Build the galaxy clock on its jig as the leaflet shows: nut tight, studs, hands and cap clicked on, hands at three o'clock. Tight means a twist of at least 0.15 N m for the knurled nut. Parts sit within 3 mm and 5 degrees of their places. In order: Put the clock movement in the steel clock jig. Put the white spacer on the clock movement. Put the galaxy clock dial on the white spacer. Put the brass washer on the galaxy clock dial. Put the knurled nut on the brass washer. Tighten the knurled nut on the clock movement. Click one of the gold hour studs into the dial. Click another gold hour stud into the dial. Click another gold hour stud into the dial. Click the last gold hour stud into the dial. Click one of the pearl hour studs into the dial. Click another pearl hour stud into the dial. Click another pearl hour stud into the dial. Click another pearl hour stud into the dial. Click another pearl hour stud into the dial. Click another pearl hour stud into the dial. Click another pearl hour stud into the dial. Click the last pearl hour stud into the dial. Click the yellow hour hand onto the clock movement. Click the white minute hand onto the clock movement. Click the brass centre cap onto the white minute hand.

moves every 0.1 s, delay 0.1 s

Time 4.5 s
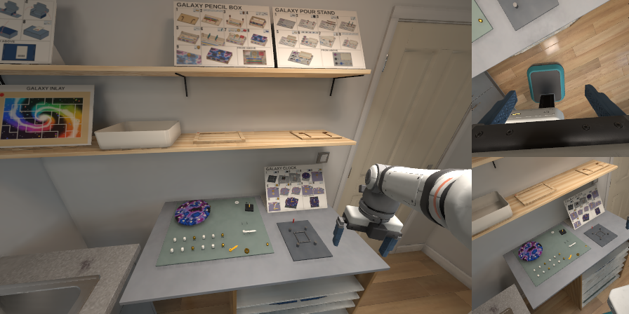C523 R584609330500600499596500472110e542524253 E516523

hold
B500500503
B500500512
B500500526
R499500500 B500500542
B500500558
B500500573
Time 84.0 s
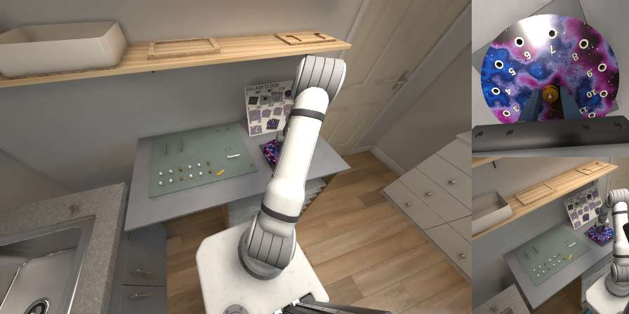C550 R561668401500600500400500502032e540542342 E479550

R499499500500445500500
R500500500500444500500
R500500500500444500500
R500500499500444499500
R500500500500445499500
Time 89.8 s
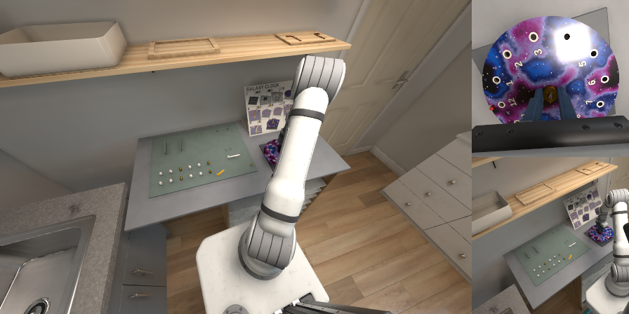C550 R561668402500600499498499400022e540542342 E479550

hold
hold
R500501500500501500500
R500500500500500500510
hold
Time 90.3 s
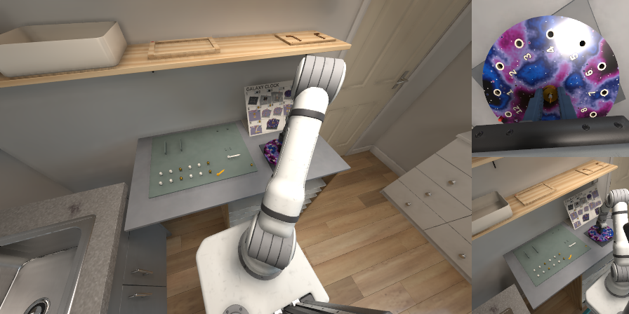C550 R561668401500600500485500401025e540542342 E479550

hold
hold
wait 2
R500492500
R499483499500499500500
R493474498500496500500
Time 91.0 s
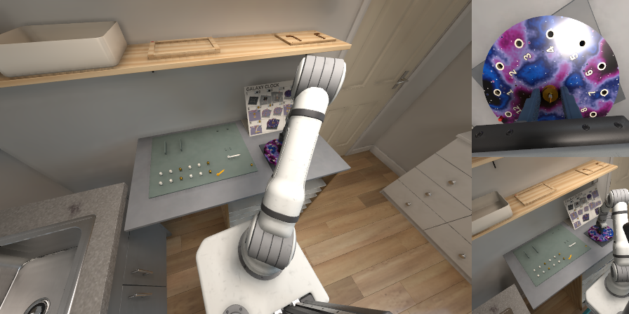C550 R561666401500600500484500401032e540540340 E479550

R485472495500491500500
R469480491500483500500
R455491486500475500497
R447499484499470500500
R445500483499469500500
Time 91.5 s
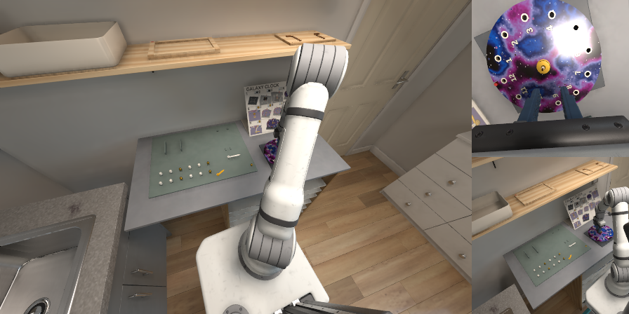C550 R547657397500600500512500401029e530532333 E479550

R445501483500469500500
R445501483500469501500
R446502483500469501500
R446503483500470500497
R446504483500470500500
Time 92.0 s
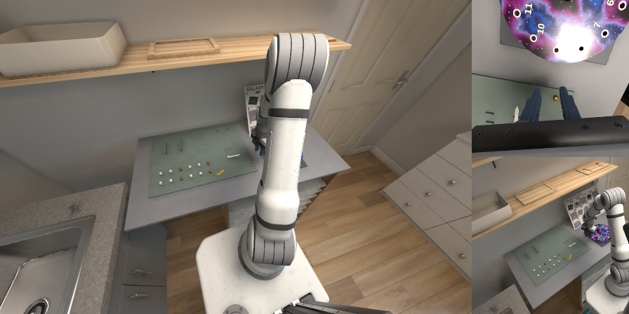C550 R517658387501600500567500426029e517528328 E479550

R445505483500469501500
R446507484500469501500
R446509483499470500500
R446510483499470500500
R446510484500470501500
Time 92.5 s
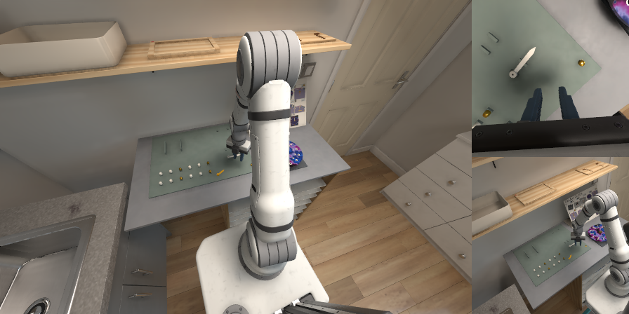C550 R489662378501600500596499471026e504528326 E479550

R447510484500470501500
R449510484500471501500
R454510486500475501500
R462508488500479501500
R472505491500484500500
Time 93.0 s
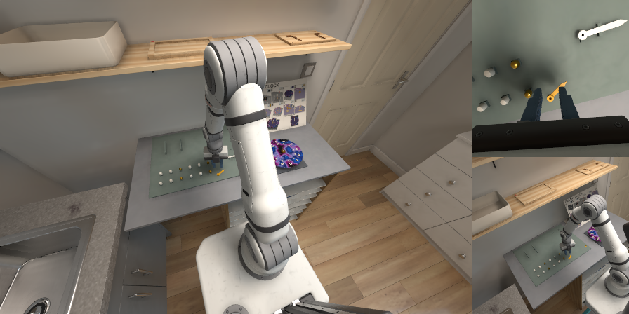C550 R466667371500600500598500518026e491531325 E479550

R480504494500489500500
R489502497500494501500
hold
hold
hold
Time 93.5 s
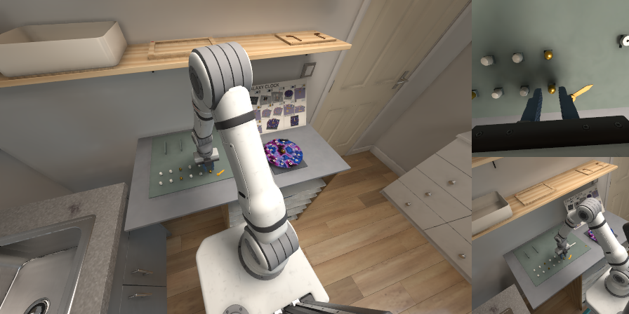C550 R460668369500600500596500528026e487532325 E479550

hold
R501505500
R502509499
R502512499
R501511500
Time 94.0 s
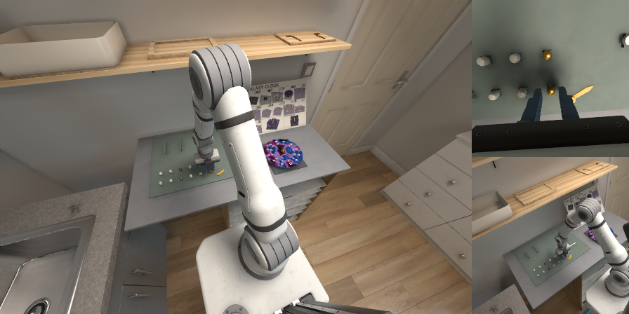C550 R461671369500600500596500528026e487533327 E479550

R500507500
hold
hold
R500500500500500500474
hold
hold
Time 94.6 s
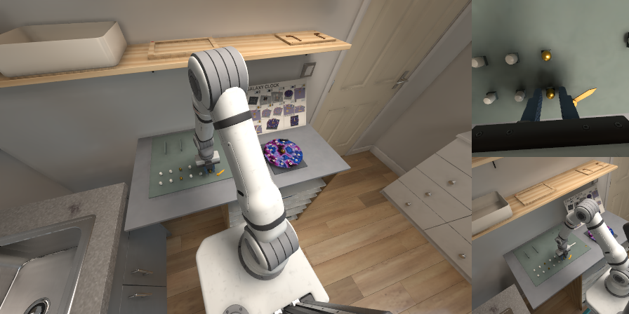C550 R460673369500600500596500528026e486534328 E479550

hold
hold
hold
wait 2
R501492500
R504485502
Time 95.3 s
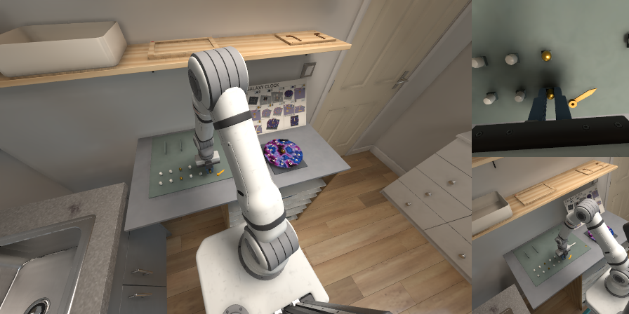C550 R461671369500600500596500528012e486534328 E479550

R514483507
R526487514
R537491521
R544492525500500499500
R548492526
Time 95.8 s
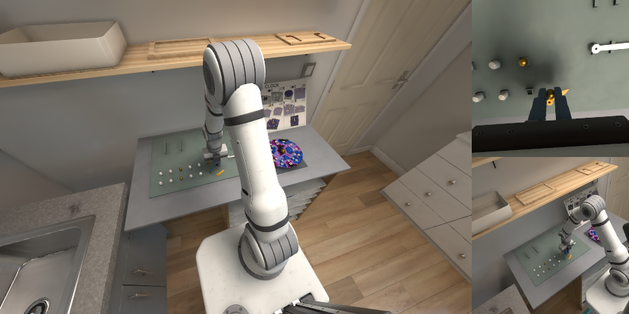C550 R474665377499600500596501528012e496531328 E479550

R549493527
R549493527
R549494527
R548495527
R549496527
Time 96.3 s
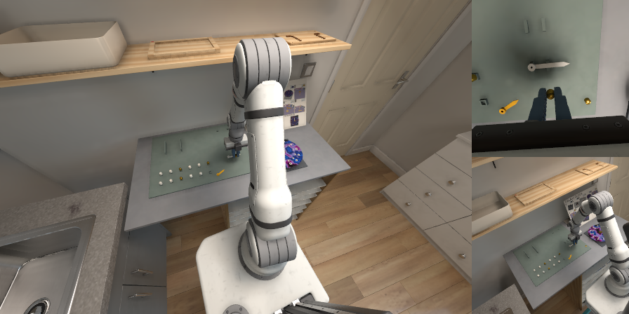C550 R499662391499600500596501528012e509532333 E479550

R549497527
R549498527
R549499527
R549500527
R548502527
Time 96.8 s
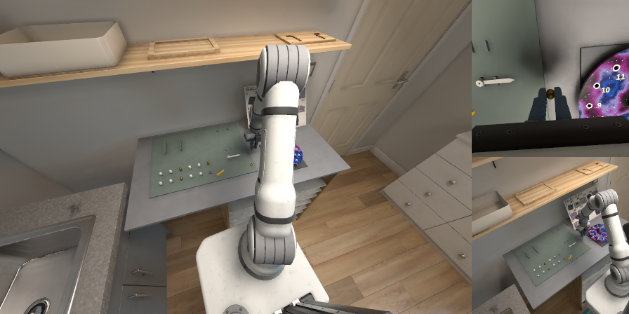C550 R526661406499600500596501528012e521536340 E479550

R548503527
R548503526
R546503525500500499500
R541502522
R534502519
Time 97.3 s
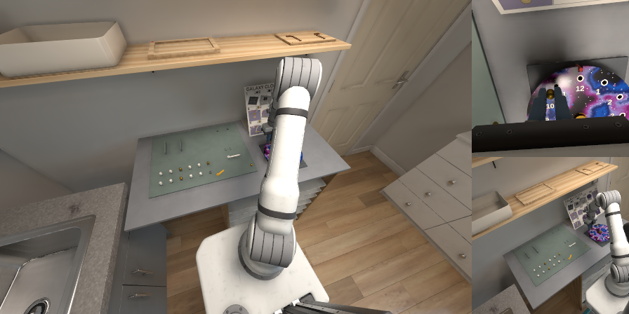C550 R547663418500600499596501528012e532545348 E479550

R525502514
R518501510
R509500505
hold
hold
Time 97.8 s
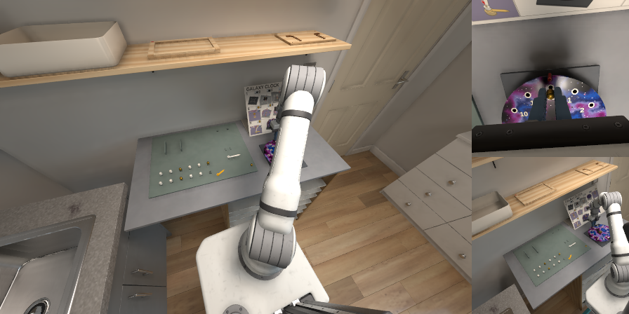C550 R555663422500600500596500528012e537549350 E479550

hold
hold
R501503500
R501506500501500500500
R501508500
R500507500
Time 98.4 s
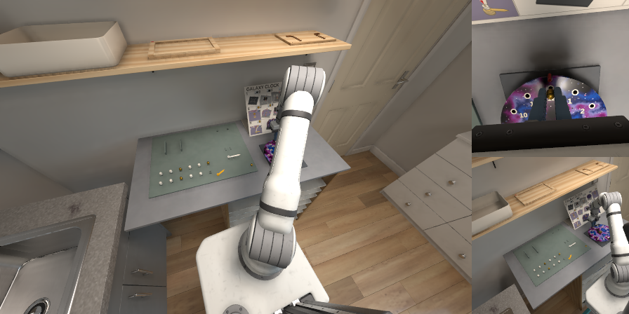C550 R555665422500600500596500528012e537550351 E479550

R500507500
R500506500
hold
hold
hold
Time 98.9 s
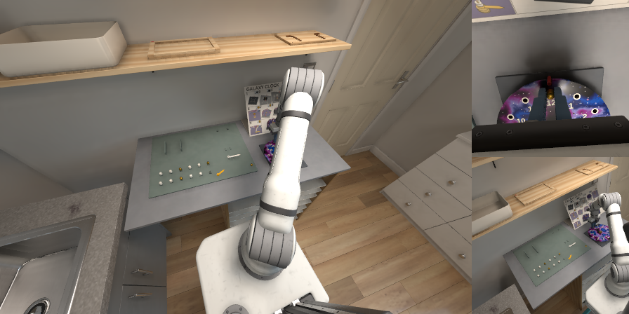C550 R555668422500600501596500528012e537551352 E479550

R500500499
R500501498
R500503498
R500505498
R500507498
R500509498
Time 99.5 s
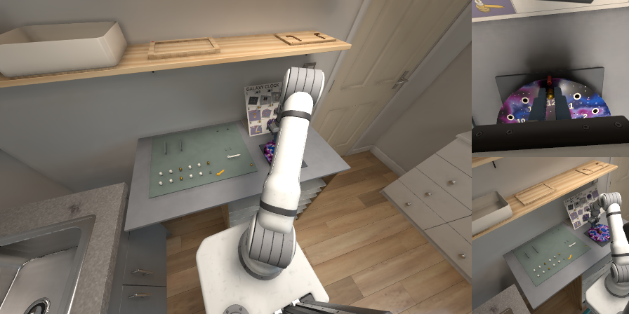C550 R555668423500600501596499528012e537551352 E479550

R500509498
hold
hold
R501504498
R501501498
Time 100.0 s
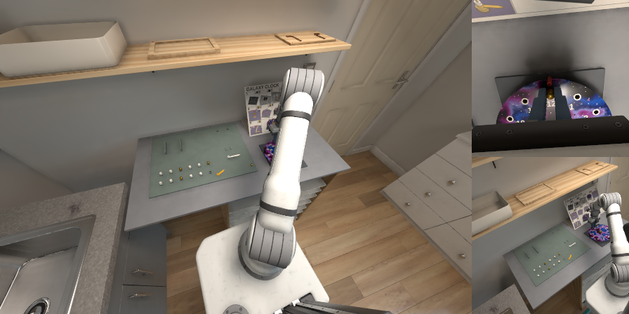C550 R555669423500600501596500528012e537551352 E479550

R500498499
R500496499
hold
hold
hold
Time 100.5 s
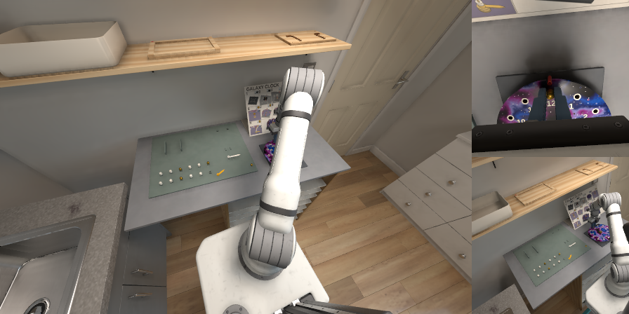C550 R555668422500600501596500528012e537551352 E479550

R500500500
R500501500500500500512
hold
hold
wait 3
R500493500
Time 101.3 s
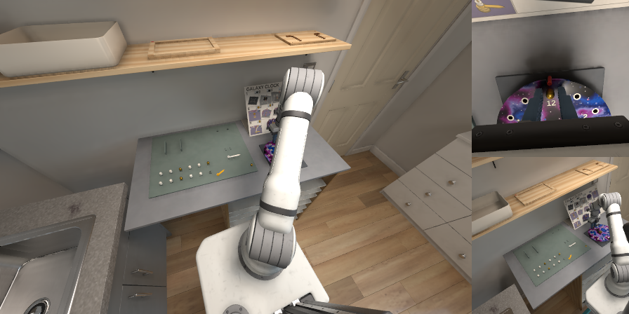C550 R555668422500600501596500528024e537551352 E479550

R498485499
R488482495
R475486490
R462492486
R454496483
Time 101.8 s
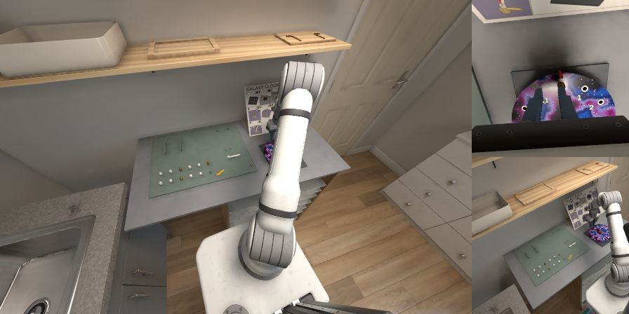C550 R544662418500600501596500528024e532545347 E479550

R450497480
R449497480
R448498480
R448499480
R448500480499500501500
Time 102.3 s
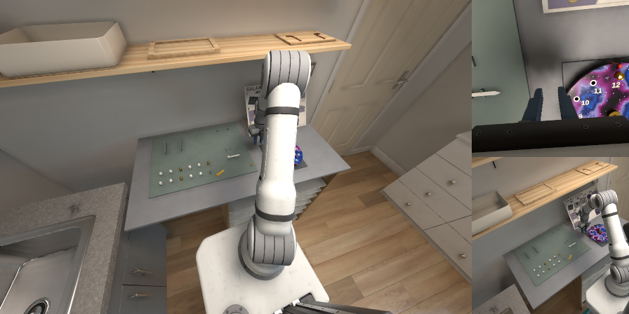C550 R520661409500600501596499528024e519538341 E479550

R448501480
R448502481
R448503480
R449504480
R449505480
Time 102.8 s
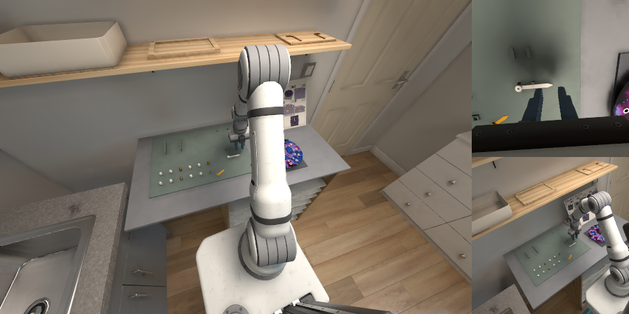C550 R491662397500600500596500528024e506535337 E479550

R449507480
R449508480
R450508481
R451507482
R457506483
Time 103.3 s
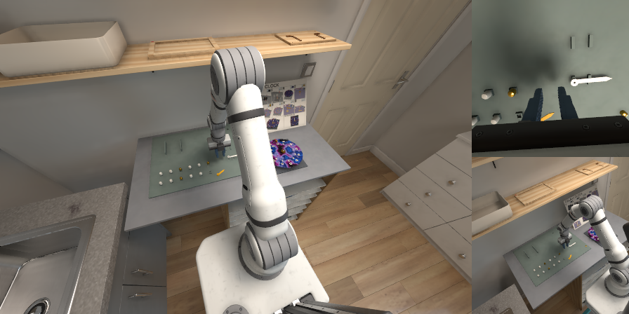C550 R468666389500600500596500528024e492536334 E479550

R465506486
R474505490
R481503493
R490501496
R497500498
